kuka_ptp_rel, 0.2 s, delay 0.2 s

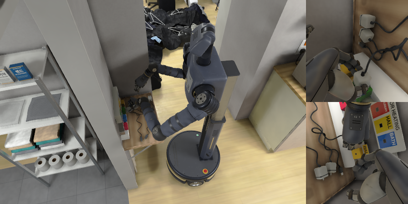R joints -4 19 0 129 25 -80 -37, 447 -247 177, 26 -27 -93, 72 69 0, 41, tips 15 19 125, 23 75 125, 6 75 125, -10 40 66, -21 39 60. L joints 50 9 -86 83 16 -45 -21, 540 -111 102, 73 10 -68, 5 98 20, 26, tips 19 -24 124, 24 -67 125, 7 -63 125, -10 -43 56, -22 -42 51. Torso joints 846. Base. Camera 331 887 1385, 1 -63 -78, -100 5 -6

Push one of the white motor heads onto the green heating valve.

R: PTP_REL {A1 -0.09, A2 -0.01, A3 0.00, A4 0.16, A5 -0.05, A6 -0.03, A7 0.04}
L: PTP_REL {A1 2.53, A2 -0.48, A3 -1.77, A4 -1.60, A5 5.52, A6 0.43, A7 -4.51}
L: GRIP(11.1)
